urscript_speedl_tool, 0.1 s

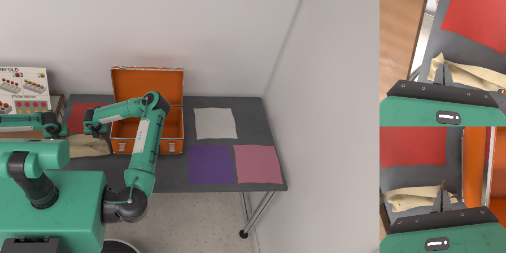R -394 1227 919, -4 97 23, 99 1 16, 2. L -589 1243 896, -4 98 21, 98 0 20, 2. Base. Camera 1329, 6 77 64, 100 -8 0

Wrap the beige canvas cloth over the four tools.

speedl(in_tool([-0.047, 0.002, -0.024, 0.01, 0.36, -0.04]), a=5) # right
rq_move(242) # right
speedl(in_tool([-0.041, -0.004, -0.021, 0.03, 0.36, 0.00]), a=5) # left
rq_move(243) # left
set_base([0.000, 0.000, 0.00])
